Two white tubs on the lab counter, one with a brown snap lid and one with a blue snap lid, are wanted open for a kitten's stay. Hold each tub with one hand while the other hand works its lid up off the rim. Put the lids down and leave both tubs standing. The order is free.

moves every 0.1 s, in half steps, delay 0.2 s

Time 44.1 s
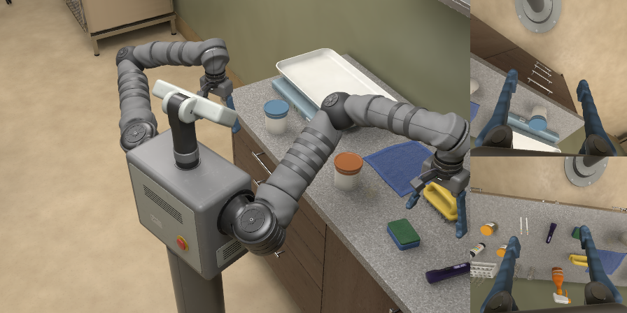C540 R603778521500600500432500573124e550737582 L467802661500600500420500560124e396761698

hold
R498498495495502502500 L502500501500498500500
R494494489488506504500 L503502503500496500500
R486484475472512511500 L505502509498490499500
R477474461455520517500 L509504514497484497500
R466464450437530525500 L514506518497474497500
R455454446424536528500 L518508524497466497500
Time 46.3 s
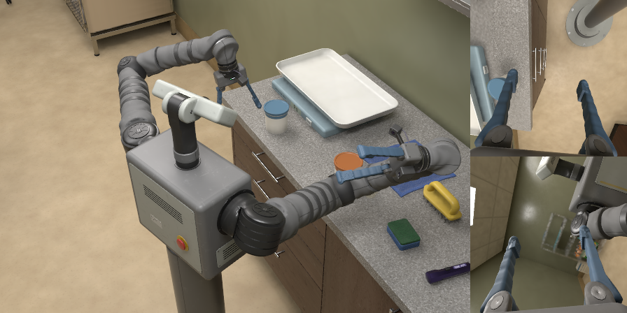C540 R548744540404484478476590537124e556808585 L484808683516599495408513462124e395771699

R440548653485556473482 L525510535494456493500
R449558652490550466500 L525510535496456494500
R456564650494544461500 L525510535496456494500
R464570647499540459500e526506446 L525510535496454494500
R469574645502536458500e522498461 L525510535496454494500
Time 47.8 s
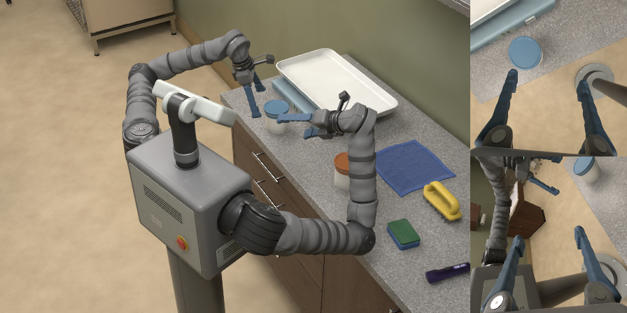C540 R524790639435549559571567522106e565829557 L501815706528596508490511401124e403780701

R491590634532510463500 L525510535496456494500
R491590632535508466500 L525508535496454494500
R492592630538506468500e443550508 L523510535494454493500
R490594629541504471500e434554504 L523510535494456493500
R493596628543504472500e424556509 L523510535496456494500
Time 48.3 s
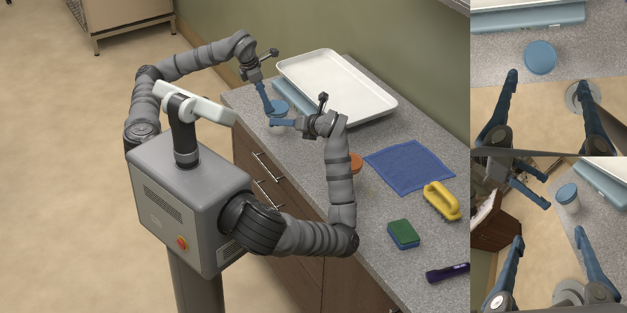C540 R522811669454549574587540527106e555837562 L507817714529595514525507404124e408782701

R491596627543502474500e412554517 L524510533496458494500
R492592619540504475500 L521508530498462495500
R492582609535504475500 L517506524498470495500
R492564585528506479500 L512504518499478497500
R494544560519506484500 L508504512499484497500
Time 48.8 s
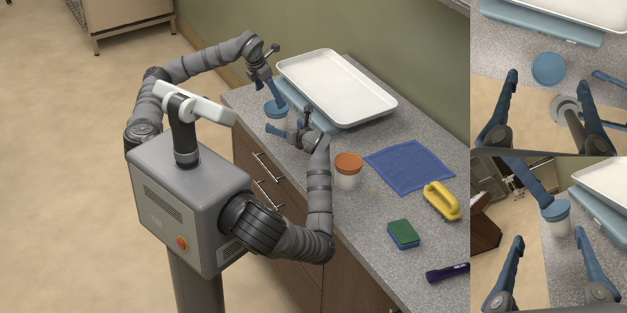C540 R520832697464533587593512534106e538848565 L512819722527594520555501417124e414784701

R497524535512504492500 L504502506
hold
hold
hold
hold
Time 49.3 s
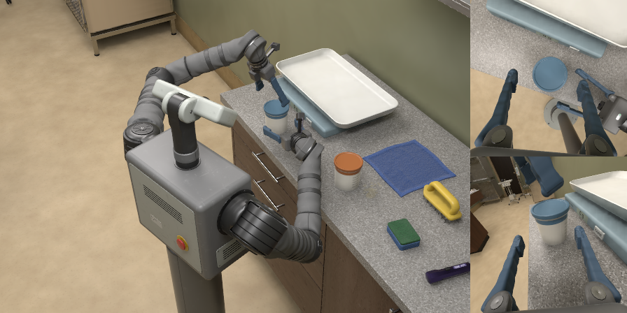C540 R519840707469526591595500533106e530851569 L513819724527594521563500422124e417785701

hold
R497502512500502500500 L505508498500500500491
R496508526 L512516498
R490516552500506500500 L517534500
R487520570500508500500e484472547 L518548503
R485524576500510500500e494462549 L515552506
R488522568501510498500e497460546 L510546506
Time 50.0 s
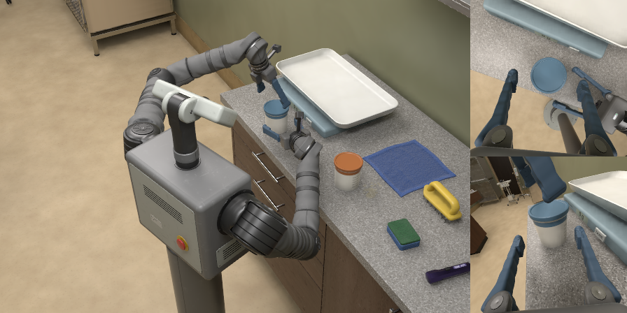C540 R518842712470526592595500531106e528849572 L515822724527594521563500422117e418786701

R490516552e496468537 L509534506
R492510538e497474529 L505524504
R496506522 L504514501
R499504508500500500460 L500506500500500500463
R499502502500500500460 L500502500
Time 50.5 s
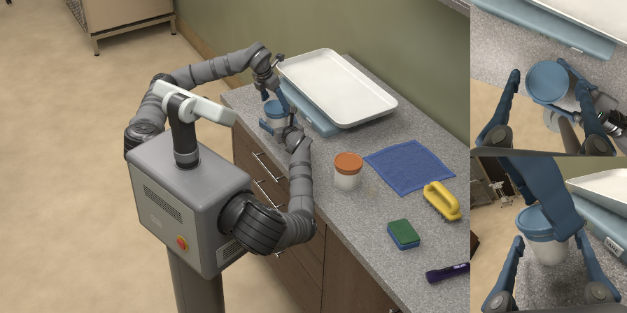C540 R515846725475526593597500526106e526842582 L518831725527594521562500422115e419791701

R499500502500500500460 L500502500
R499500502500500500460
R499500502500500500476
hold
hold
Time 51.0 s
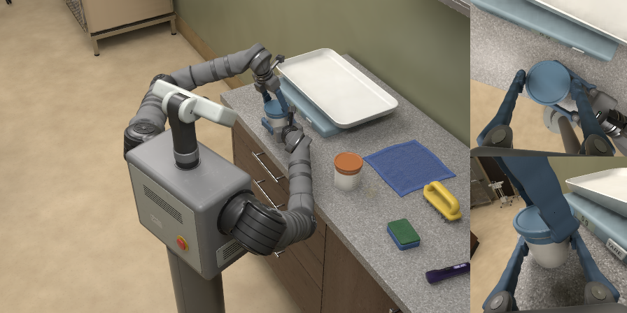C540 R515846727475526593597500526081e526841583 L517832725527594522563500422094e419791701

R499502502 L501498498
R499504502 L501496498
R499508502 L501488498
R499510502 L501480498
L501470498
R500514500 L503460497
L500456500
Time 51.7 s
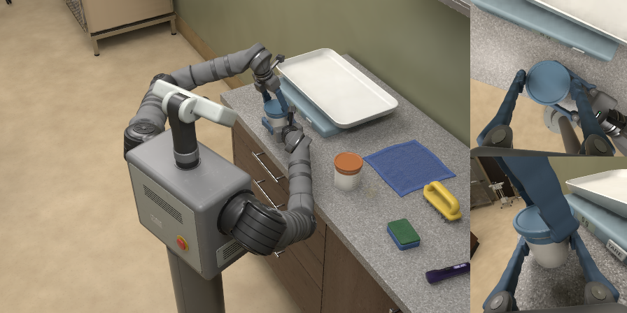C540 R515846727475525594597500526079e526841583 L517831725527594522563501422093e419791701

L502452501
L500454500
L500462500
L500476500
hold
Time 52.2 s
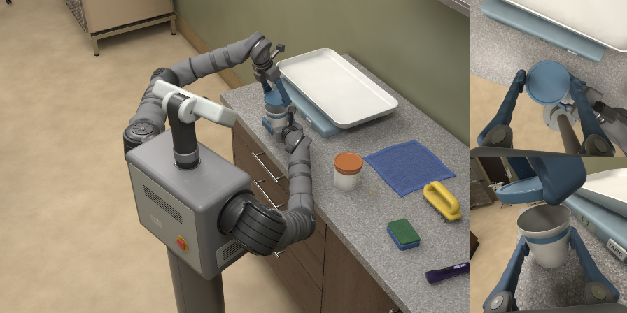C540 R515846727475525594597500526079e526840583 L518821725527594521562500422093e421785701

hold
hold
L495502513
L486502529
L471504557
L457506582
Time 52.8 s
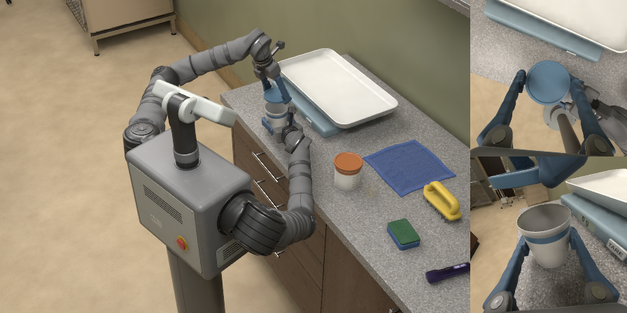C540 R515846727475525594597500526079e526841583 L517818725527594521562500422093e421784701

L445510601
L442518608e474510501
L444536605
L450558594
L463584567
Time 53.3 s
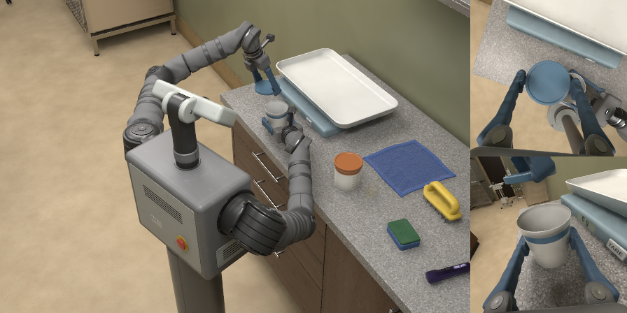C540 R515846727475525594597500526079e526841583 L508820743527594521562500422093e416784701

L477600542
L488610519
L495608507
R500508500 L499592502
R500506500 L500570500
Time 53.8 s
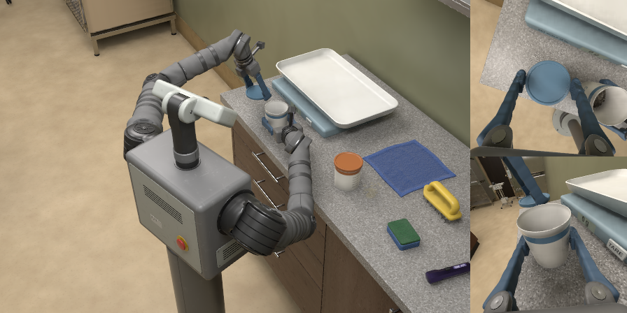C540 R515846727475525594597500526079e526841583 L501838757527594521562500422093e413792701

R500504500 L500546500
L500530500
R500502500 L500516500
hold
hold
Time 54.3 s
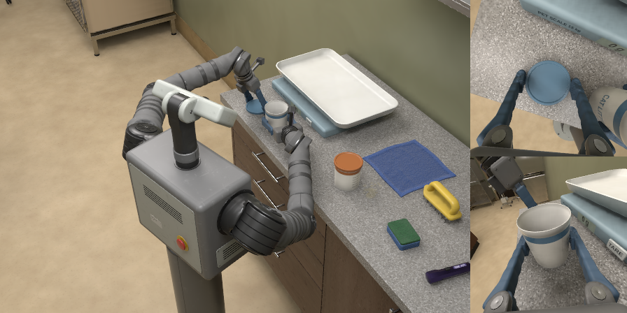C540 R515846727475525594597500526079e526841583 L501853757527594521562500422093e412799699

hold
hold
R500502500498500499527 L500500500500500500516
R500500500
hold
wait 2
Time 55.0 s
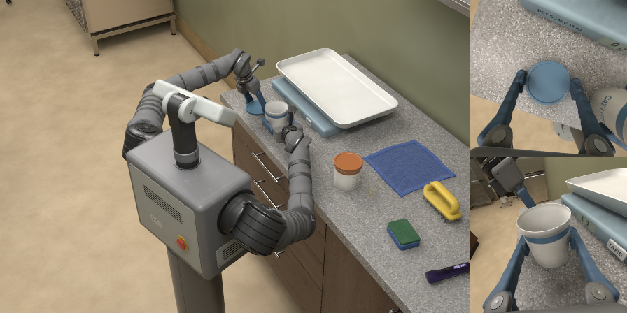C540 R515846727475525593597500526079e526840583 L501854757527594521562500422093e412799699

R501498498 L500496500
R503496488 L500486500
R508492473 L501468498
R517486446 L501438498500502500500
R524478423 L502408501
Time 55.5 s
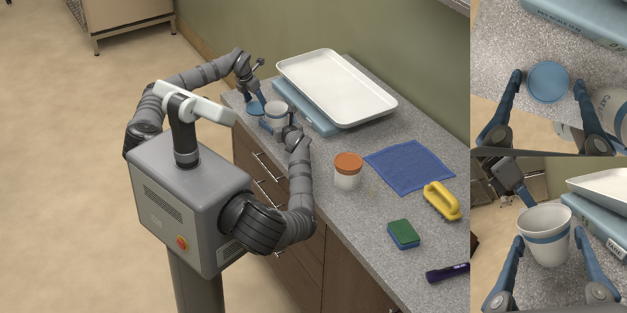C540 R515846726475526593597500526106e527841583 L501853757527594521562500422110e412799699

R532472403499502502500 L503384499500504500500
R539466395 L506378491500504500500
R549462392497502501500 L519390467498508499500
R554460395498502499500 L539410440498512499500
R558458396498504499500e550514421 L556446412499516502500
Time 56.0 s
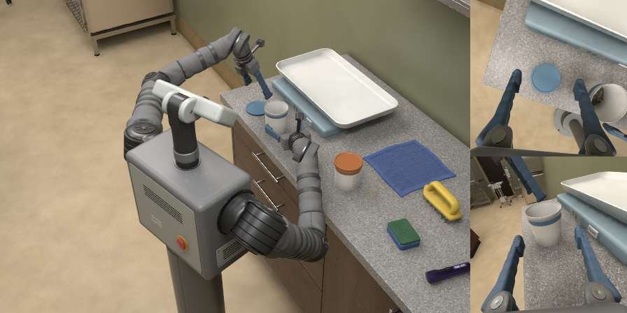C540 R522841707477526594597500524106e534849569 L501831756528594521561500420110e413789701

R560458397e548508420 L564474396499518502500
R560456397498504499500 L567492389500518500500e530510499
R562458397 L570500388500518500500
R561456399498504499500 L570500388498518499500
R561458399497504501500 L571500386498518499514
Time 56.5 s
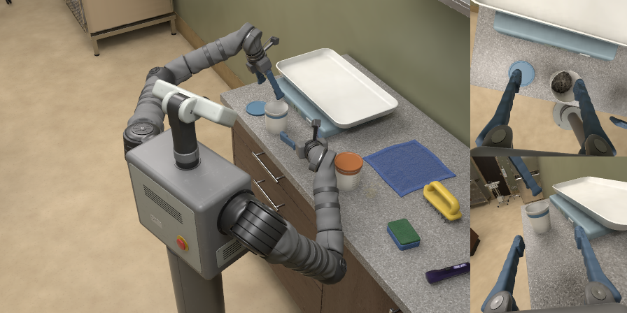C540 R535831683480528594598500521106e545852550 L514821736530594518550500414110e417784701

R561456399497504501500 L570500388498518499500
R562458397 L568498387500516500500
R562458397498504499500 L571498386500516500500
R560458397498504499500e534474412 L571498386500518500500
R559456399498504499500e530472413 L571500386497518501500
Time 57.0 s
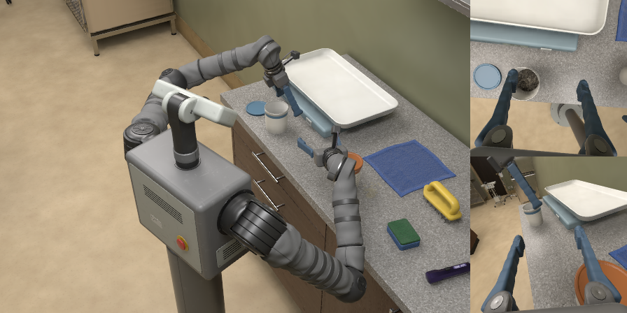C540 R548822660483529594598500518106e556849531 L529821710532594514538500408124e427786700

R561458399498504499500e526468411 L568500387497518501500
R562462397498504499500e523466408 L568498387498518499500
R561472399497504501500 L568498387500518500500
R560502407497506501500 L568498387500518500500e581504468
R557538421496506499500 L571500386500518500500
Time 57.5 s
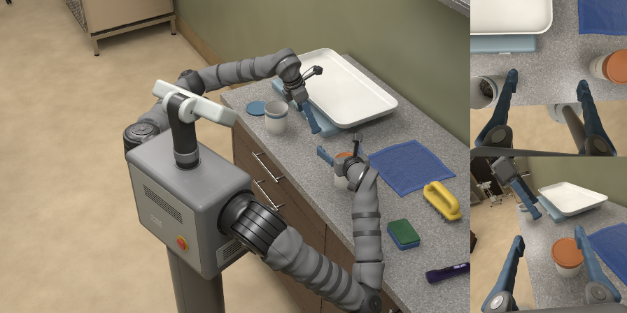C540 R562813637487531594599500514106e563842511 L545821684533594509525500403124e444786696

R540578453496506499500 L570500388498518499500
R524604483496506499500 L570500388498516499500
R510612508498506499500 L566498393498516499500
R502606516e451542498 L560498401501514498500
R500582515497504501500 L545500423501512498500
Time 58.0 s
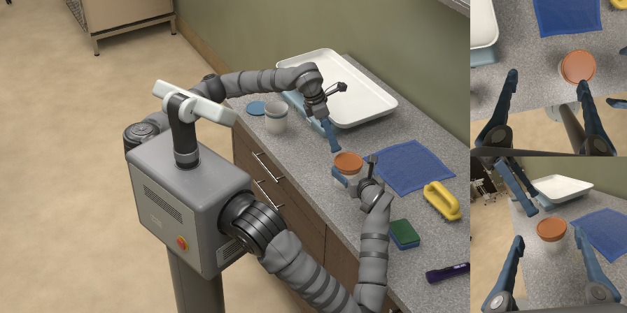C540 R571826625491533594600500510106e558842493 L560821659533594504512500401124e462785687

R497556512 L531500448500508500500
R500528506 L517500474498504499500
hold
hold
hold
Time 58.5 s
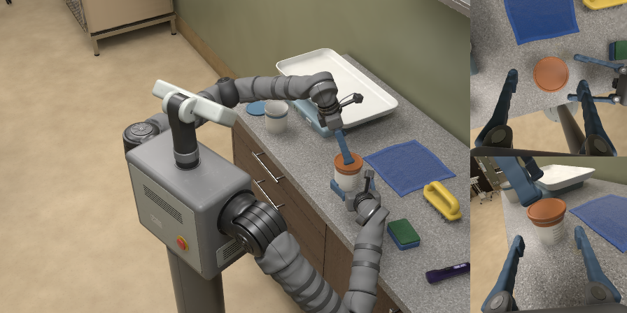C540 R571840627493534594600500507106e551848493 L568821645534594502505500400124e474784679

R498502510 L502504494500500500491
R499508525 L506510490
R498516549 L513528488
R497522568 L516544491
R495524573 L515548495
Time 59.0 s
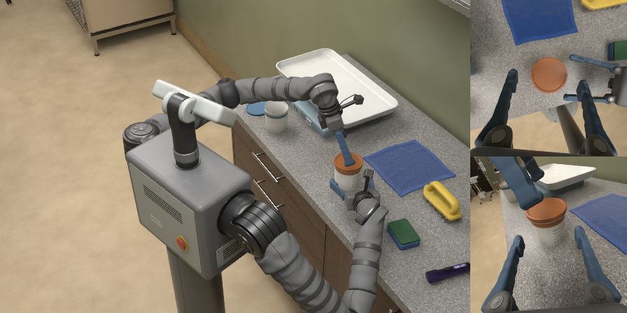C540 R571841630493534594600500507106e551849494 L569822644534594501505500400124e474784679

R495524567 L512542498e501516496
R496518550 L509530499e500508500
R497512535 L506524500
R499506519
R499504508500500500460 L502508501500500500463
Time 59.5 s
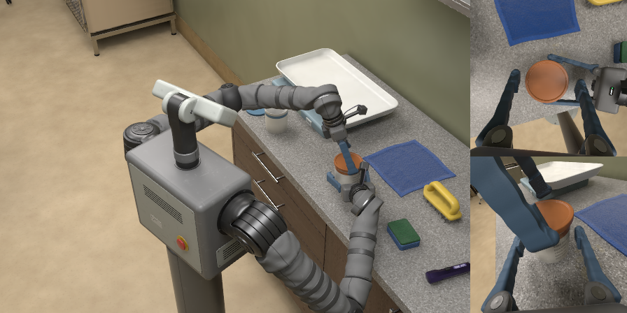C540 R570846644493534594600500508106e551852508 L572831643534594502505500400115e476788677

R499502502500500500460
R499500502500500500460 L500502500
R499500502500500500460
hold
hold
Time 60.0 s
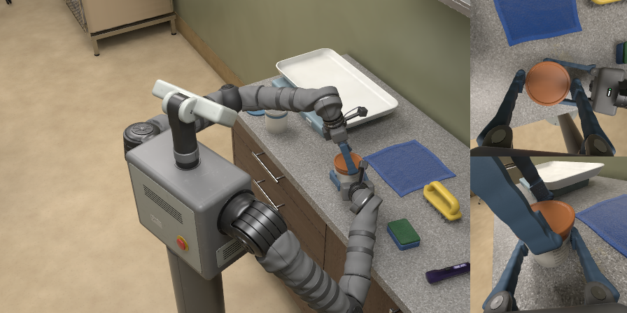C540 R570847646493534594600500508082e551853510 L572832643534594502505500400095e476789677

hold
R500504500 L501498498
R500506500 L501496498
R500510500 L501488498
R500512500 L501480498
L501470498
L499458497
L498452499
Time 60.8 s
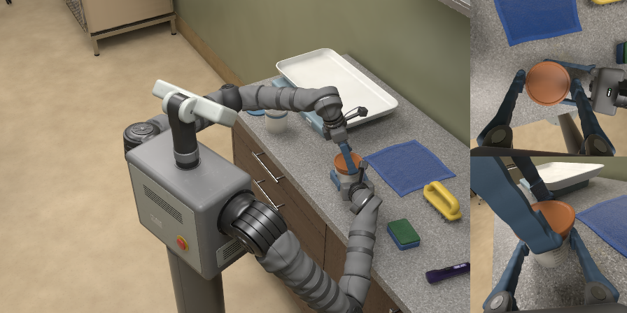C540 R570846646493534594600500507079e551853510 L572832643534594502505501400094e476789677

L499454502
L500456500
L500462500
L500478500
hold
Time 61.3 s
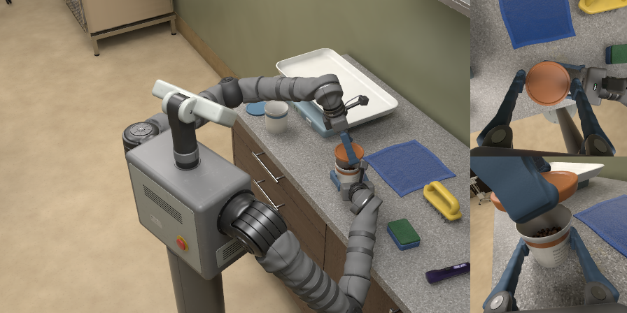C540 R570847646493534594600500508079e551853510 L572821643534594502505500400094e477782677

hold
L501500503
hold
hold
hold
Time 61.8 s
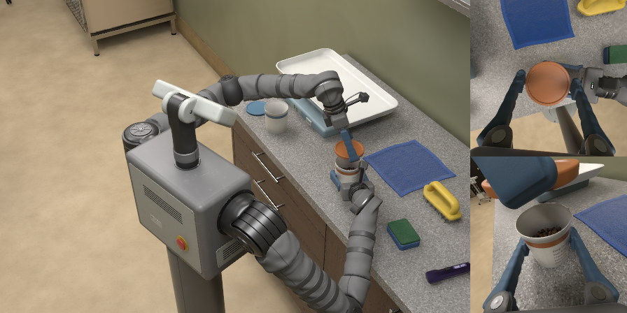C540 R570847646493534594600500508079e551853510 L572818643534594502505500400094e477780676

L495502513
L486502529
L473504558
L460506581
L449510602e430518552
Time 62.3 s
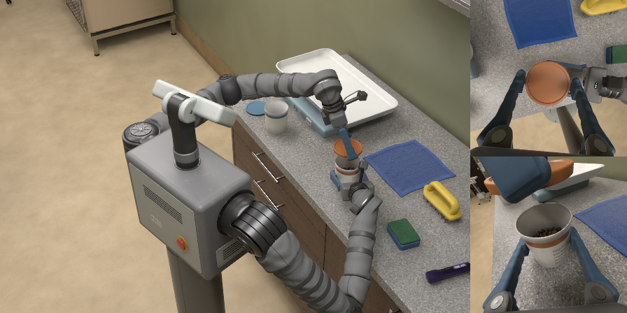C540 R570847646493533594600500508079e551853510 L571819646534594502505500400094e476780678

L445516612
L449534609
L454556596
L466582570
L479602543
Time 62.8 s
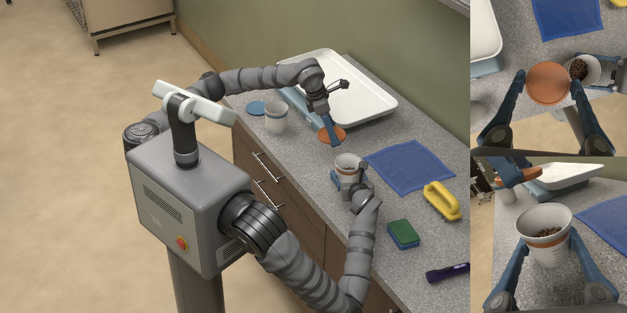C540 R570847646493534594600500508079e551853510 L560823669534594501505499400094e461783688

L490612520
L497612507
R500510500 L499592502
R500508500 L500570500
R500506500 L500546500
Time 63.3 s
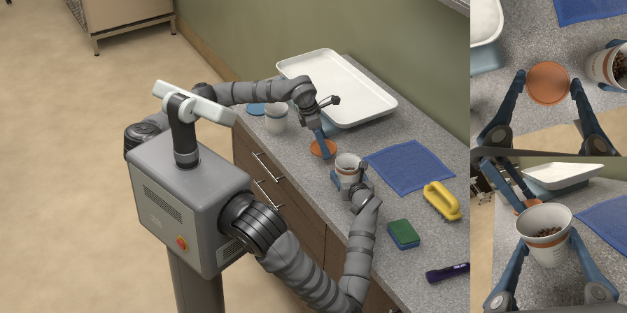C540 R570847646493533594600500508079e551853510 L556845676533594501505499400094e453796691

R500504500 L500532500501500498500e495526496
hold
hold
L500502500
hold
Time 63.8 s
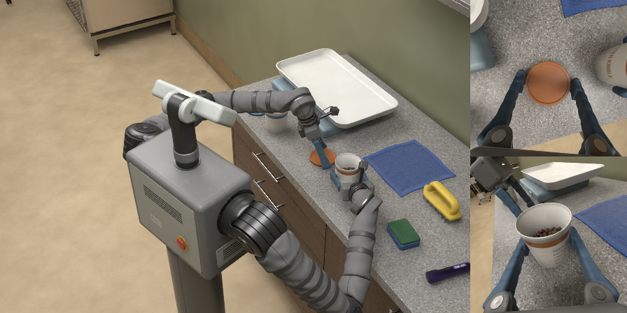C540 R570847646493534594600500508079e551853510 L556854676534594502505500400094e452803690

hold
hold
R500502500498500499527 L500500500499500502516
L500498500
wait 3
R501498498 L500498500
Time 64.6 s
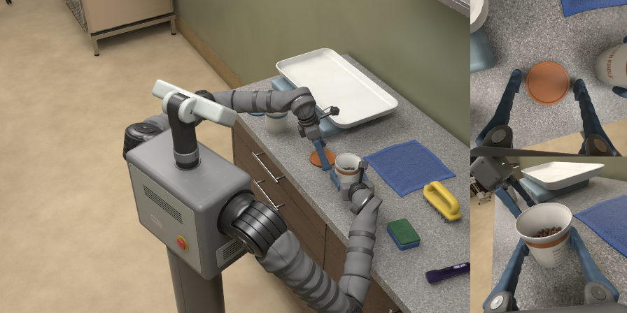C540 R570847646493534594600500508086e551853510 L556854676534594502505500400110e452802690

R500494489 L498488499
R502488473 L494474500
R505480444 L484448498
R506468419e499484426 L470426499
R508452402 L451412498
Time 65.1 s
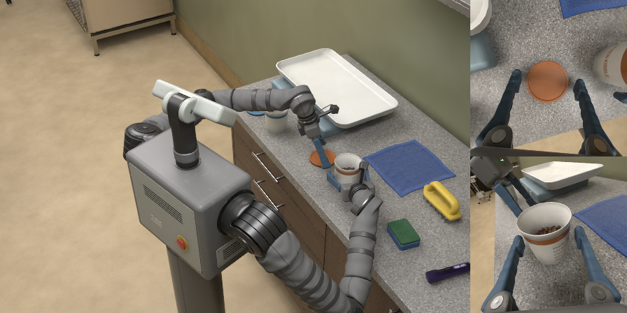C540 R570846643493534594600500507106e551852508 L555851676534594502505500400110e452801690

R508440398500500500518 L435410496500500500514
R507428406 L426418497
R505424420 L427428495
R504436446 L443448497
R503454465 L460466497
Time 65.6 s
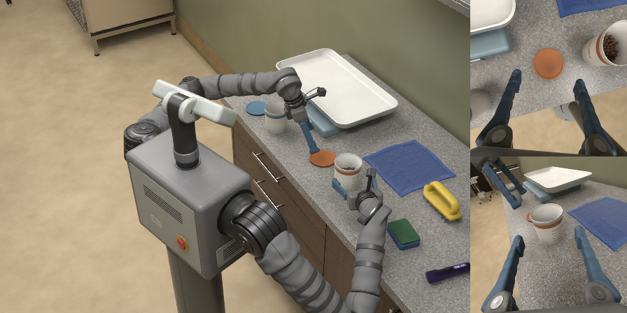C540 R572834622494534594600500507108e552846490 L543832676535594502505500400112e443792696

R503474482 L478484500
hold
hold
hold
hold
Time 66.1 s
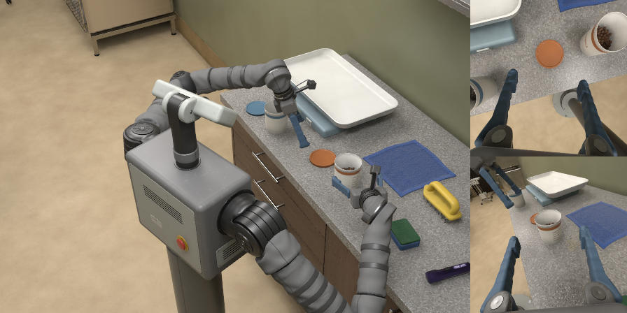C540 R573826616493534594600500507124e554840483 L536826675534594502505500400124e437788698

hold
hold
hold
hold
hold
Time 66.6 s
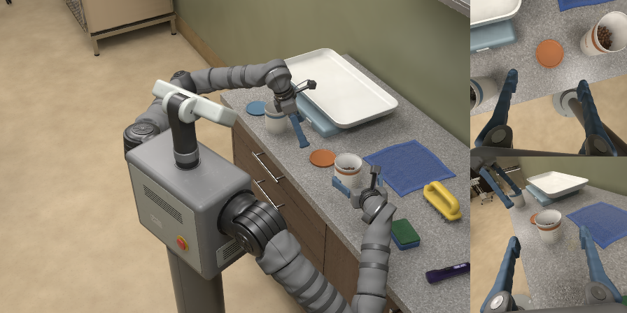C540 R573826616493534594600500507124e554840483 L536827675534594502505500400124e437788698

hold
hold
hold
hold
hold
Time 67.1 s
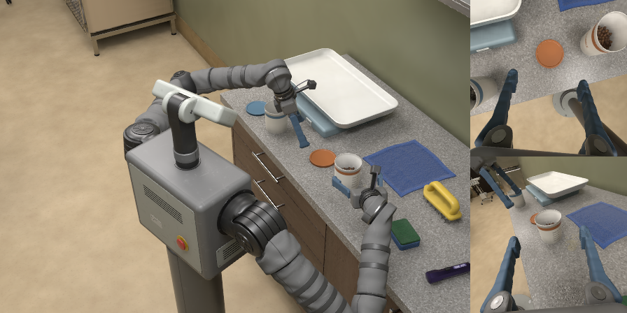C540 R573826616493534594600500507124e554840483 L536827675534594502505500400124e437788698

done
